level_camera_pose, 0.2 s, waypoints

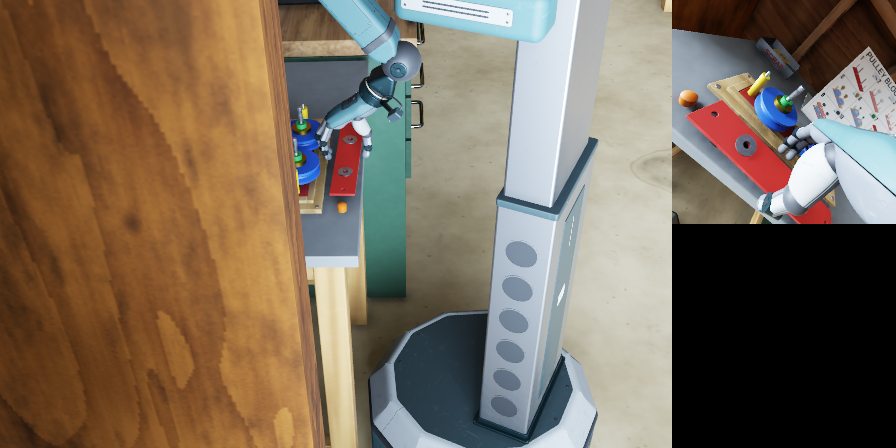R -32 955 1406, 1 100 8, -99 0 10, 62, tips 15 9 125, 24 85 125, 6 86 125. Base. Camera 1847, -4 63 77, 100 6 0
R492739602501600508401500510062t500500500i500500500m500500500 B500500500

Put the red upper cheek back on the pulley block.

R492740602501600508400500510062
